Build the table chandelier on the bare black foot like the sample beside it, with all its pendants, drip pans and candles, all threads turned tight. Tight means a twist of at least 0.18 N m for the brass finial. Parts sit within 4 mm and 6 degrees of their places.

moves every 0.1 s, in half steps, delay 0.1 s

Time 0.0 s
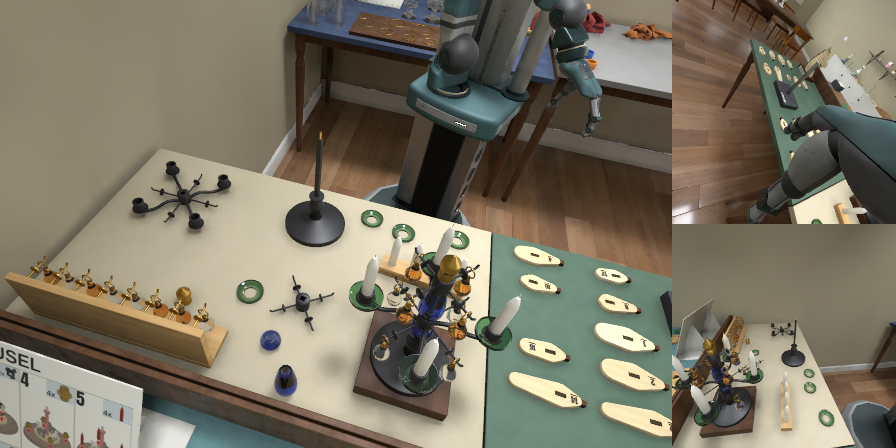C547 R658638475500600501551500414096t515488623i521606624m504606625e596556569

hold
Rm500498500
Ri498500500m500481499
Ri496500500m500456485
Ri495500500m501445462
Rm502458456
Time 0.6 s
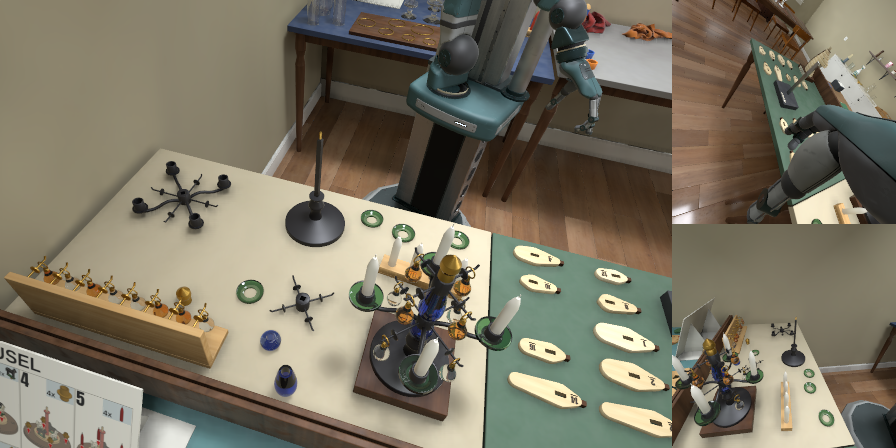C547 R658638475500600501551500414081t515488623i518606624m504562610e596556569

Ri498500500m502482468
hold
Rm500499494
Rm500500496
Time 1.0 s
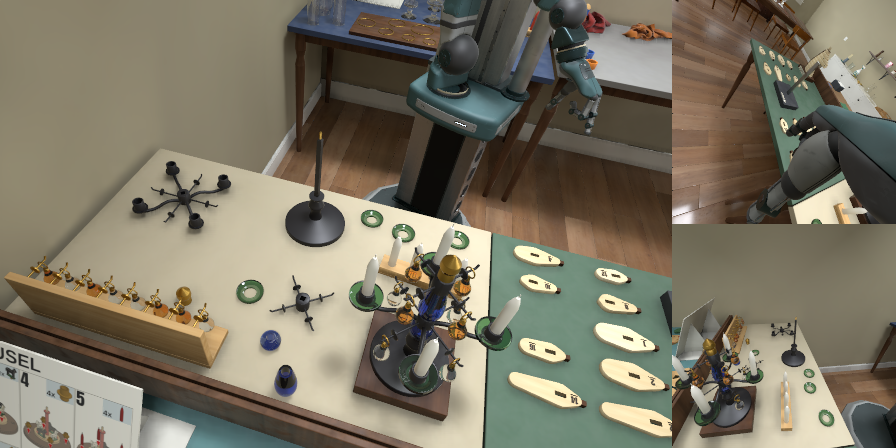C547 R658638475500600501551500414072t515488623i516605624m506544578e596556569

R500496500
R500484500m500500498e500486500
R500470500e500468500
R500458500e500456500
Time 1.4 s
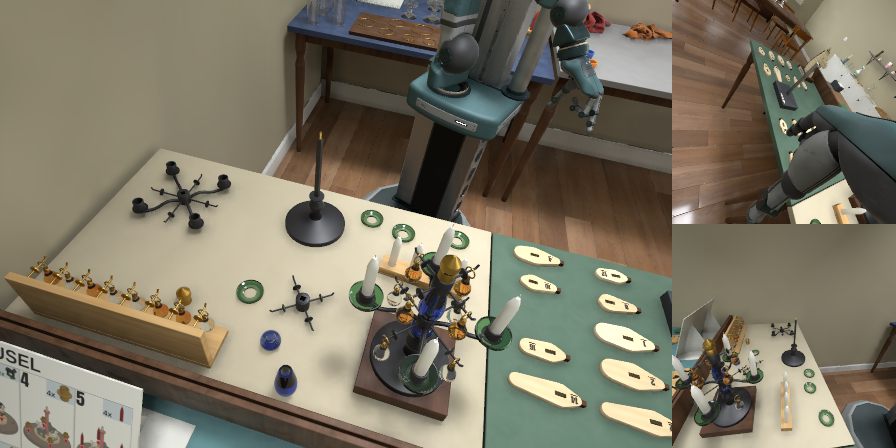C547 R658634474500600501551500414072t515488623i516605624m506544574e596553569

R500448500e499456502
R500448500e498458503
R499454502e499458502
R499456502e499458502
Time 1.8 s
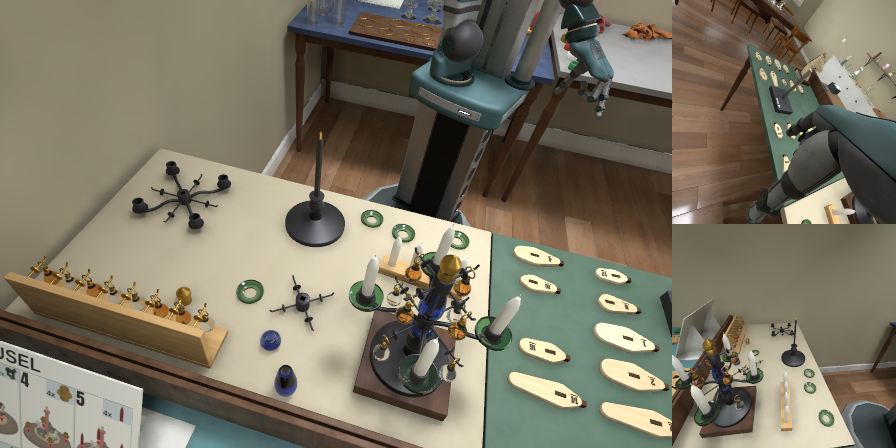C547 R658623475500600501551500414072t515488623i516605624m506544574e596544570

R500458500e500458500
R500460500e501458498
R500460500e501458498
R500458500e500458500
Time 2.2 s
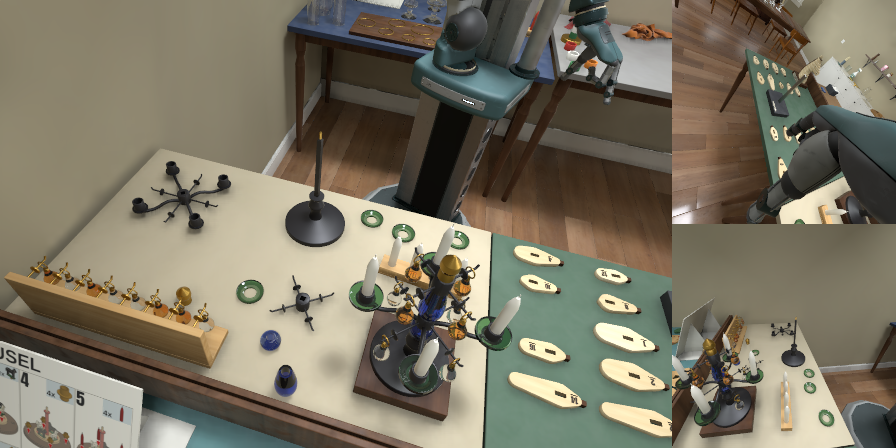C547 R658615475500600501551500414072t515488623i516605624m506544574e596536570

R500458500e500458500
R500464500e501458498
R500474500e503458495
hold
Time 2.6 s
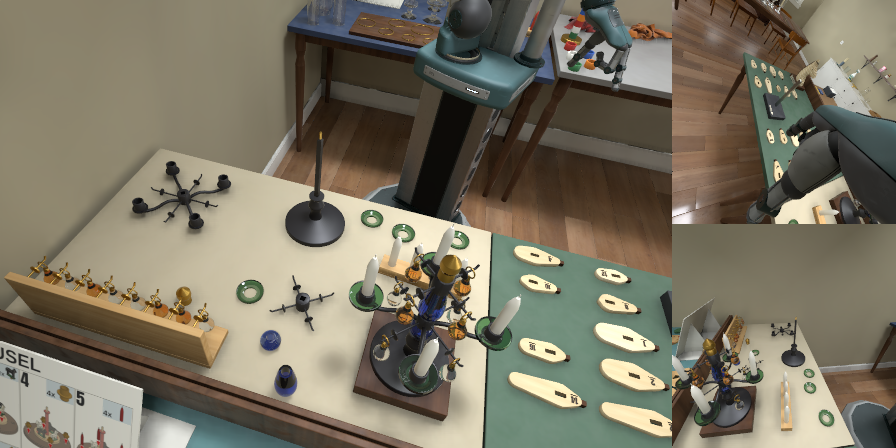C547 R658607475500600501551500414072t515488623i516605624m506544574e596527569

hold
hold
hold
hold
B501500500
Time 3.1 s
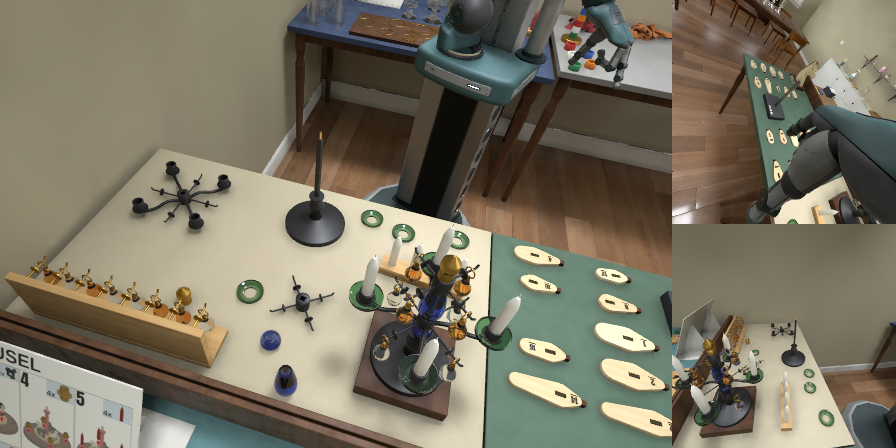C547 R658607475500600501551500414072t515488623i516605624m506544574e596526569

B509500500
B522500501
B538500501
B550500501
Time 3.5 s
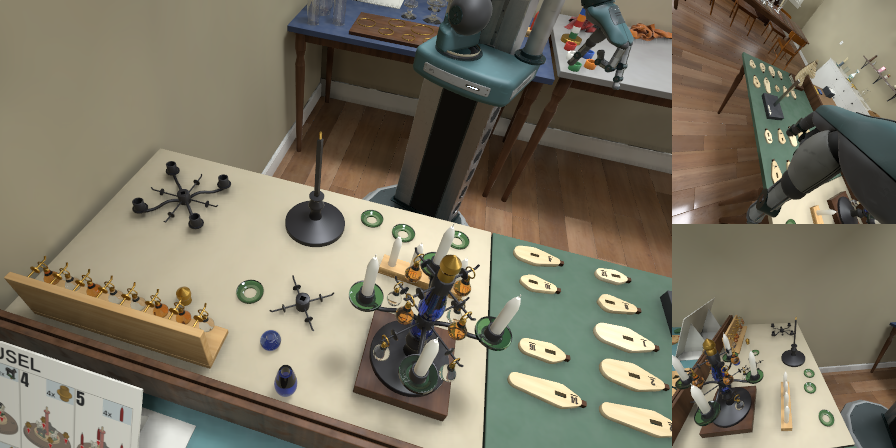C547 R654607470500600500551500414072t515488623i516605624m506544574e591526563

B558500501
B558500502
B554500502
B544500501
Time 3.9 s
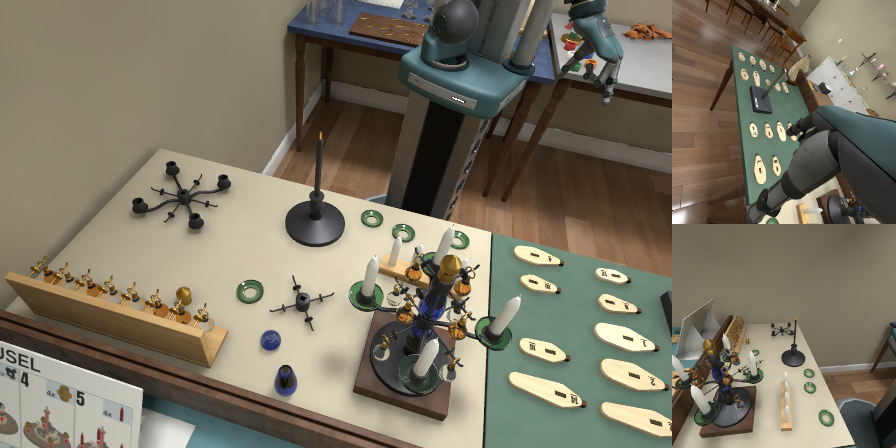C547 R640607452500600501551500414072t515488623i516605624m506544574e577526544

B530500501
B514500501
hold
hold
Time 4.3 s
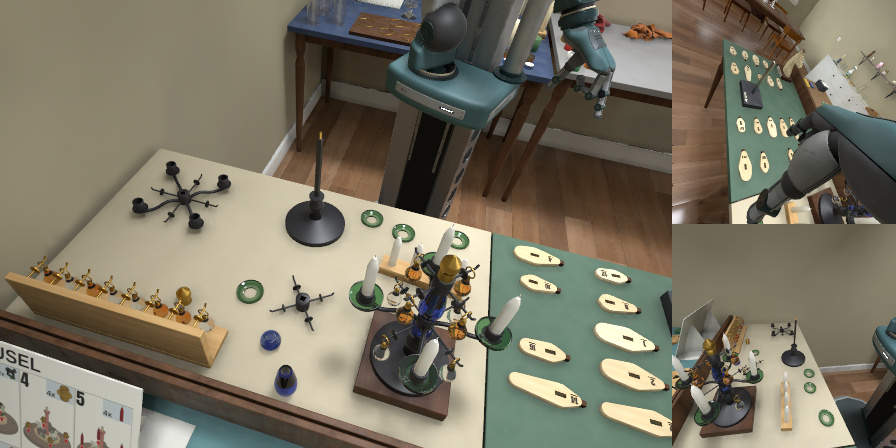C547 R633607443500600501551500414072t515488623i516605624m506544574e572526537

hold
hold
hold
hold
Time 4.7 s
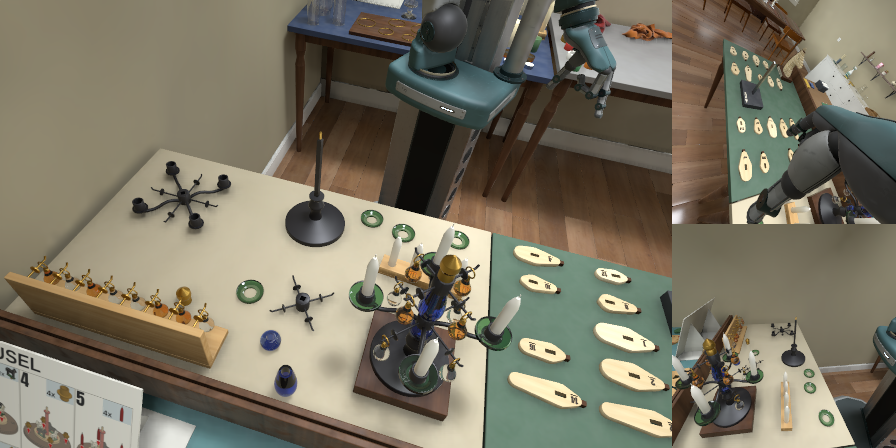C547 R634607444500600501551500414072t515488623i516605624m506544574e572526538

R476510486501510498500t500510501i499490501
R450520471500522496500t500512501i499489501
R428528461501532494500t500514501i500486501
R417532457501536494500t500512500i500487500
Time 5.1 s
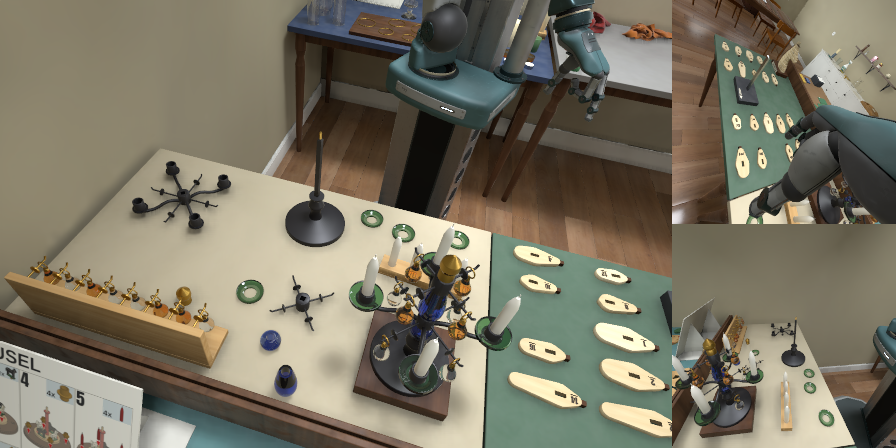C547 R627610440503600501542500409057t515498624i515595625m506544574e573526538

R411534451500538496500i500493500
R407536449500538496500t500510500i500491500m500500499
R404536447499538495500t500504500i500496500m501500500
R401536448499538495500t500509500i501490500m500500499
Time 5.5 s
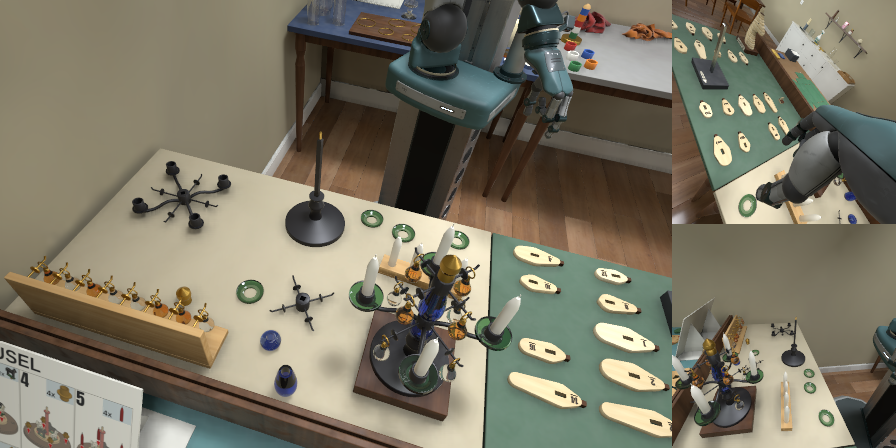C547 R610617430507600501517499401039t515510624i515583625m506544574e578525533

R398536448499538495500t501520497i502479497m500500497
R398538448499538495500t499500500i500502500m500500501
R398538448497536494500t500494500
R396538447497536494500m500500502
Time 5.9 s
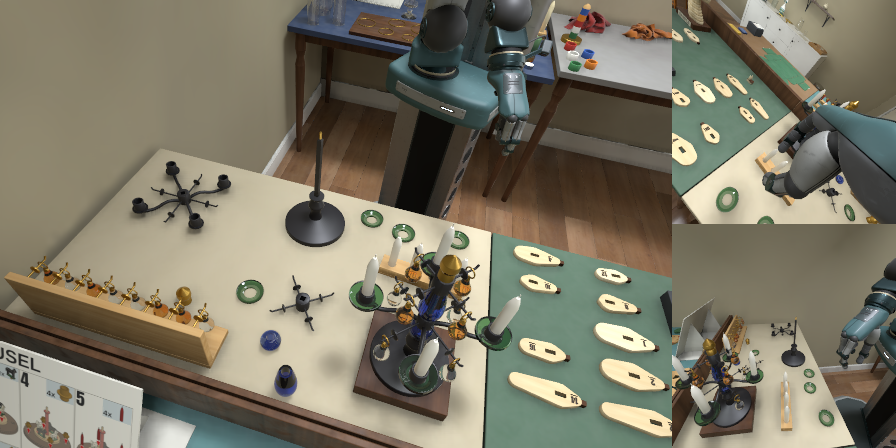C547 R589626419513599497487498401030t515516624i516578625m506544574e580524522

R396536447497534494500
R398538448497532494500
R398538448496532495500
R397538450496530495500
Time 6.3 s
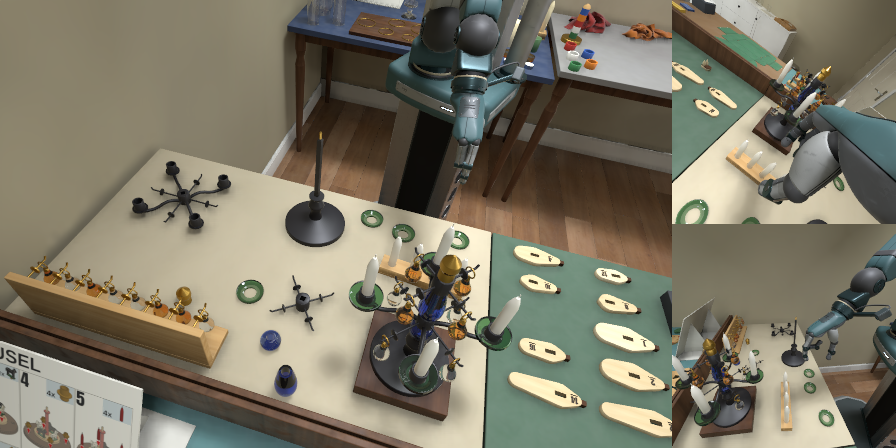C547 R572633409516598492466498406036t515512624i515582625m506544574e578526507

R397538450496530495500
R397538450494528494500
R400538449494528494500
R400536449494526494500
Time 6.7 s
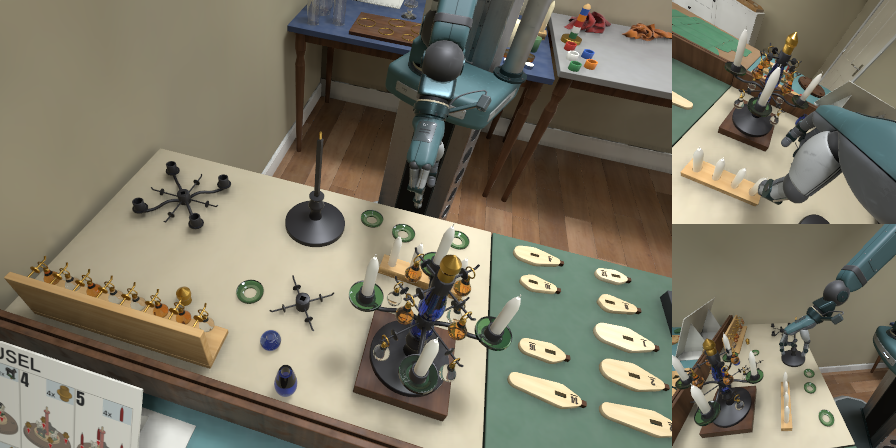C547 R552641398518597486447498415036t515512624i515582625m506544574e571531492

R399538451496524495500
R401538452496524495500
R402538450494524494500
R402536450493522496500
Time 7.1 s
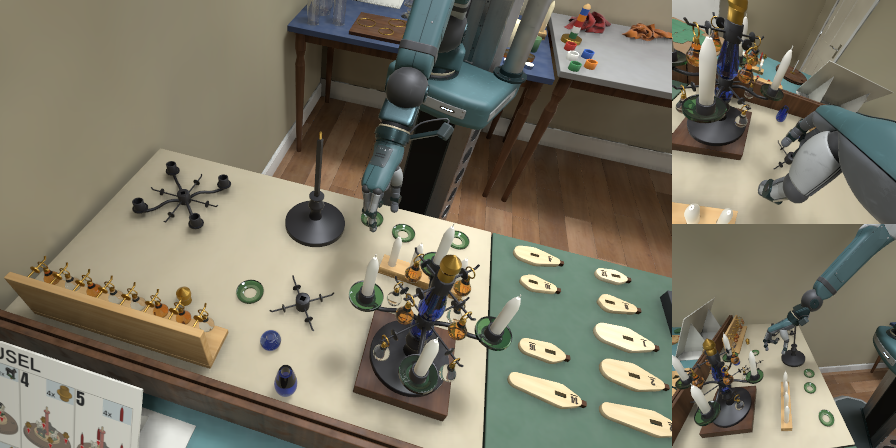C547 R533648388520596480433498426036t515512624i515582625m506544574e562539479

R402536450493520496500
R402538450494520494500
R402538450494520494500
R402538450493520496500
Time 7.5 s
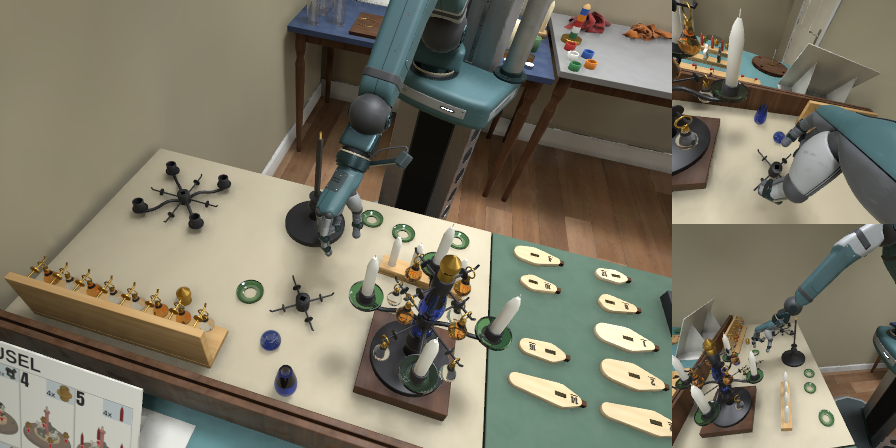C547 R511657376520594473422499438036t515512624i515582625m506544574e551551469

R404536450493518496500
R403538451493518496500
R406536451493518496500
R411536454493516496500
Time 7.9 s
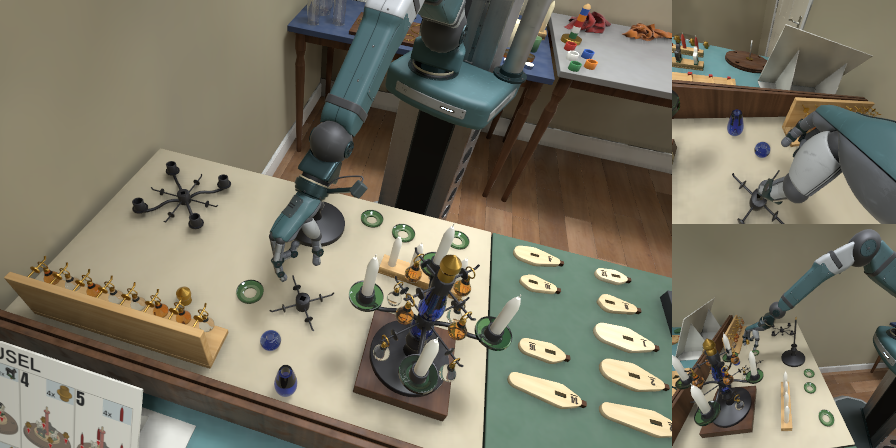C547 R494664367520592467415500447036t515512624i515582625m506544574e542566461

R427528463495512497500
R446520474495510497500
R470510488
R488504497
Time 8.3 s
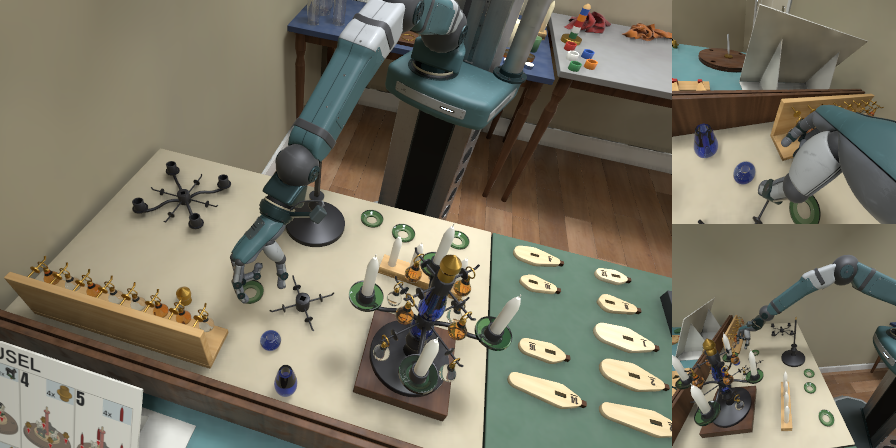C547 R480669359520591463411501455036t515512624i515582625m506544574e536578458

hold
hold
R504518493
R509536484500498500500
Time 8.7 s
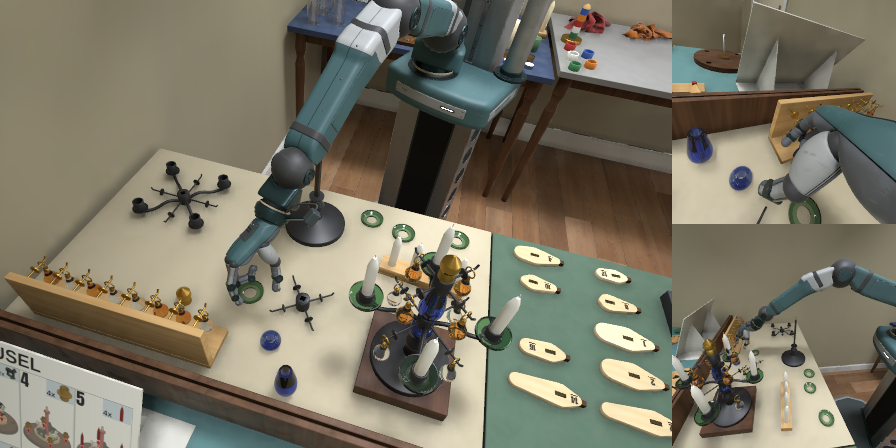C547 R480670359519591462411500455036t515512624i515582625m506544574e536579457

R513548477500496500500
R512550475499496502500
R514552476499496502500
R514554476500496500500
